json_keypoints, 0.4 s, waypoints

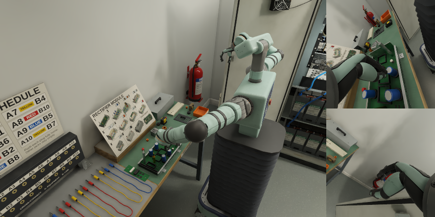R 298 -407 371, 0 0 -100, 98 -18 0, 39, tips 13 14 105, 20 64 106, 5 65 105. L 362 367 78, -2 3 -100, -49 87 3, 0, tips 13 -38 104, 20 -43 105, 4 -40 104. Base. Camera -120 1124 995, 45 -69 -57, -85 -53 -4
{"right": {"points": [298.0, -406.3, 490.9, 269.2, -401.3, 370.9, 326.8, -411.8, 370.9], "thumb": [12.9, 13.5, 104.9], "index": [20.0, 64.5, 105.8], "middle": [5.4, 64.8, 105.5]}, "left": {"points": [364.6, 363.4, 197.6, 357.4, 375.6, 78.0, 367.3, 358.3, 77.3], "thumb": [12.9, -38.4, 103.7], "index": [20.3, -42.8, 105.1], "middle": [4.2, -40.5, 104.5]}, "base": [0.0, 0.0, 0.000]}

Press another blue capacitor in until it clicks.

{"right": {"points": [295.7, -406.8, 491.0, 266.9, -401.7, 371.0, 324.5, -412.2, 371.0], "thumb": [12.8, 13.3, 104.8], "middle": [5.4, 64.2, 105.4]}, "left": {"points": [364.4, 405.5, 193.3, 357.3, 417.8, 73.7, 367.3, 400.2, 73.0], "thumb": [14.1, -49.3, 99.3], "index": [18.8, -37.9, 103.2], "middle": [4.2, -36.2, 102.2]}, "base": [-0.1, 0.0, 0.000]}
